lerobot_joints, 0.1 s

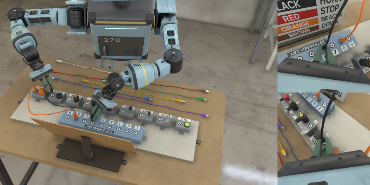R joints 141 102 -125 129 92 -48 -20, 403 -368 86, 47 44 -77, 69 -72 1, 13. L joints 109 7 -94 79 68 -48 30, 592 -128 85, 40 -51 -76, -78 -63 1, 13. Torso joints 426. Base. Camera 1569 14 1234, -71 5 -71, 3 100 4
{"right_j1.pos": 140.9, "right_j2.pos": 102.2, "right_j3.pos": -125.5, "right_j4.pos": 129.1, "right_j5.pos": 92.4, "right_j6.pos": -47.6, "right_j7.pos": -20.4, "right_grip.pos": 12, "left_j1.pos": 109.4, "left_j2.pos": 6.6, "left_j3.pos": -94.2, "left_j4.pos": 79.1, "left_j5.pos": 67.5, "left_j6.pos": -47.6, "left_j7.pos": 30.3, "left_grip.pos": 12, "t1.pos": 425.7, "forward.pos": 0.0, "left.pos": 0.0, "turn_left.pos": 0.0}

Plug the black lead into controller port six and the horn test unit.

{"right_j1.pos": 140.2, "right_j2.pos": 101.7, "right_j3.pos": -126.2, "right_j4.pos": 128.5, "right_j5.pos": 92.3, "right_j6.pos": -46.5, "right_j7.pos": -20.9, "right_grip.pos": 0, "left_j1.pos": 108.7, "left_j2.pos": 6.5, "left_j3.pos": -94.4, "left_j4.pos": 78.8, "left_j5.pos": 66.9, "left_j6.pos": -47.2, "left_j7.pos": 30.2, "left_grip.pos": 0, "t1.pos": 425.8, "forward.pos": 0.1, "left.pos": 0.1, "turn_left.pos": 0.0}
